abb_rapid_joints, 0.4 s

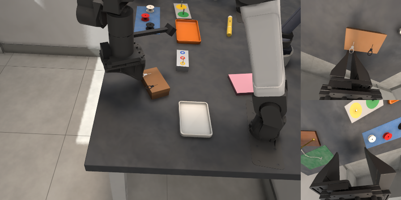R joints 0 23 77 79 90 4, 398 -293 121, 3 1 -100, 5 100 1, 75. L joints 12 25 95 60 90 41, 386 201 32, 0 0 -100, -49 87 0, 12. Camera 285 718 501, 9 -67 -73, -98 -17 4
T_ROB_R: MoveAbsJ [0.5,22.8,76.8,78.6,89.7,3.6], vmax, fine, tool0;
T_ROB_R: g_MoveTo 75.0;
T_ROB_L: MoveAbsJ [11.8,24.6,95.1,60.4,89.8,41.3], vmax, fine, tool0;
T_ROB_L: g_MoveTo 11.8;

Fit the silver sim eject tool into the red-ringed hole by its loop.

T_ROB_L: MoveAbsJ [11.8,24.7,94.5,61.1,89.8,41.1], vmax, fine, tool0;
T_ROB_L: g_MoveTo 1.2;
